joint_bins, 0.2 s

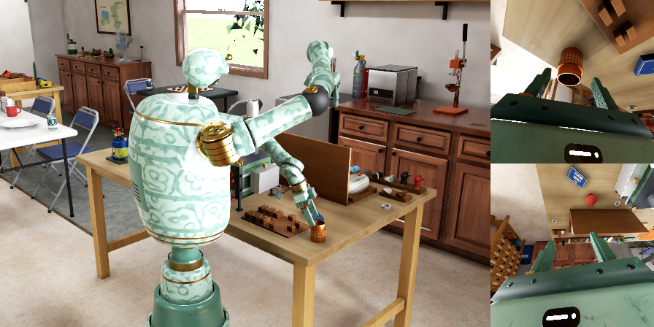R joints 116 11 -77 67 128 -110 59, 565 -8 504, 34 25 -91, -58 81 0, 66. L joints 81 3 -107 83 -141 64 -143, 478 -89 85, 33 -27 -91, 65 76 1, 76. Torso joints 379. Base. Camera -489 -1577 872, 40 86 -31, 91 -42 0

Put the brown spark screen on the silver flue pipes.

128 128 128 128 128 128 128 154 118 121 127 110 130 118 124 177 128 128 128 128
